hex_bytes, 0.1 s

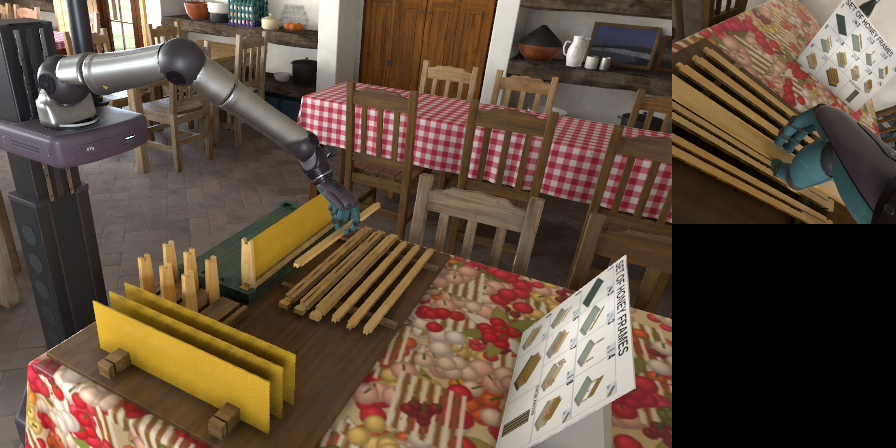R 50 623 1211, 0 100 -1, 88 -1 -47, 14, tips 15 34 124, 23 63 125, 6 63 124, -10 43 56, -22 42 51. Base. Camera 1526, 2 45 89, 100 -5 0

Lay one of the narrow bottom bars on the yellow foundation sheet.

7FA722765800800800FE8800800800800800800800800800800800800800800800800800800
